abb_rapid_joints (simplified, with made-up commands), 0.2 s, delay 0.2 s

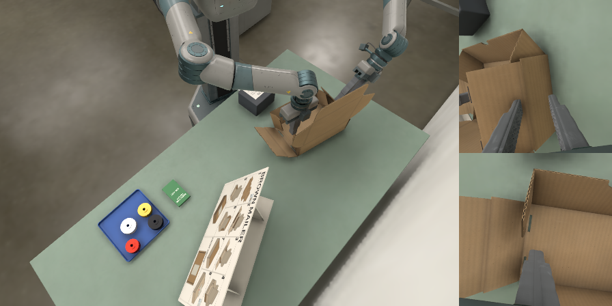R joints 91 16 -103 79 93 -77 60, 680 -50 70, 1 0 -100, -4 100 0, 0. L joints 80 48 -92 88 117 -56 30, 659 190 82, 3 -63 -78, -4 77 -63, 42. Torso joints 685. Base. Camera 1101 -507 1000, -43 18 -88, 47 88 -5
T_ROB_R: MoveAbsJ [91.1,16.3,-103.3,78.9,92.9,-76.7,59.7], v10, fine, tool0;
T_ROB_R: g_MoveTo 0.0;
T_ROB_L: MoveAbsJ [80.3,48.5,-92.4,87.9,117.4,-56.0,29.7], v10, fine, tool0;
T_ROB_L: g_MoveTo 42.1;
Set_torso [685.4];
Set_base [0.0,0.0,0.0];

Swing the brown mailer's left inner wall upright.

T_ROB_R: MoveAbsJ [90.4,15.9,-103.6,77.9,93.1,-76.7,59.1], v30, fine, tool0;
T_ROB_L: MoveAbsJ [80.4,48.1,-92.6,87.6,117.2,-56.2,29.9], v20, fine, tool0;
T_ROB_L: g_MoveTo 0.0;
Set_base [0.0,-0.1,0.0];
